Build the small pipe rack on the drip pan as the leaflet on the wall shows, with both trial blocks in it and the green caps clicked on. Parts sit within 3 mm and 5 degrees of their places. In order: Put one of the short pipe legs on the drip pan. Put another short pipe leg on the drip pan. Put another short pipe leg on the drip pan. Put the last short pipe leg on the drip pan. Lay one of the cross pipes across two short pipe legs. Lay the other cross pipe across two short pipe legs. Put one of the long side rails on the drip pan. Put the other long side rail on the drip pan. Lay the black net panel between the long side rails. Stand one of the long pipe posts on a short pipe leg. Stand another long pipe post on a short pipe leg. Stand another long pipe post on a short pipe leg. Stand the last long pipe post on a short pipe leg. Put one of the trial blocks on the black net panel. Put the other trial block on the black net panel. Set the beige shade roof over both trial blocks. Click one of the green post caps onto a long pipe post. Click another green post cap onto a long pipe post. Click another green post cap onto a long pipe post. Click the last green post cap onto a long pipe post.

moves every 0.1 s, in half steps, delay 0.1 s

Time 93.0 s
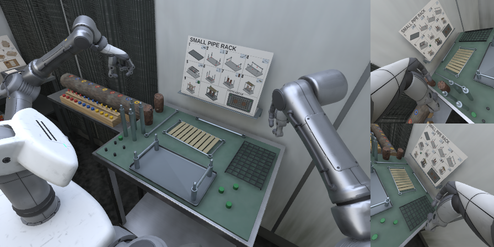C537 R575602382499600501506499600009t517533622i518569624m507547580r489543571e576591279 L432602469500600500413500450021t516475622i517423624m506453580r489456572e342602431

hold
hold
hold
hold
hold
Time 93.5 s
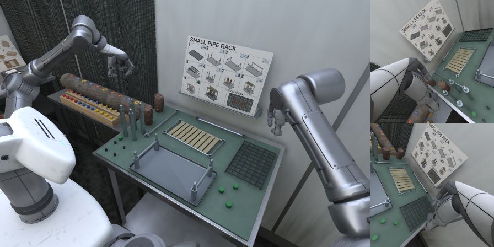C537 R574602382500600500506500600009t517533622i518569624m507547580r489543571e576591278 L431602470500600500413500450021t516475622i517423624m506453580r489456572e341602431

hold
hold
R493514515502504500500t500499501i500501500
R484530533504506501500
R475548554504510499500t500499500
